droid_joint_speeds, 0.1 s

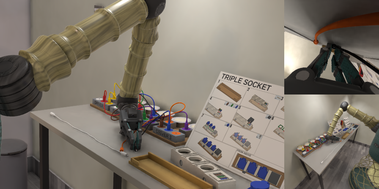R joints 121 25 15 103 -49 -98 5, 539 -394 870, -79 -47 -40, 51 -86 0, 12. Torso joints 597. Camera -928 -932 1422, 92 32 -24, 34 -94 4

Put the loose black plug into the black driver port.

[0.06, 0.00, -0.01, 0.03, 0.01, -0.02, -0.01, 1.00, 0.001]
